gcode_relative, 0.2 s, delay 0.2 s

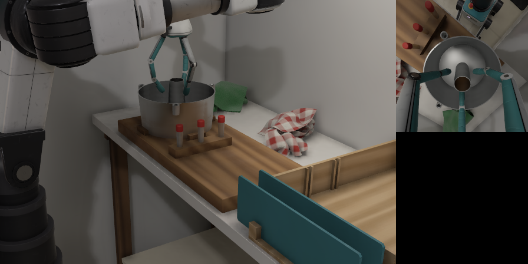R 507 101 904, 0 0 -100, 0 100 0, 64, tips 0 -38 199, 33 19 199, -34 19 199. Camera -334 -1008 1333, 59 72 -37, 77 -64 0

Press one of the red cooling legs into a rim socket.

G91 G1 X-0.2 Y-5.4 Z21.7 A0.0 B0.0 C0.0 S64.7
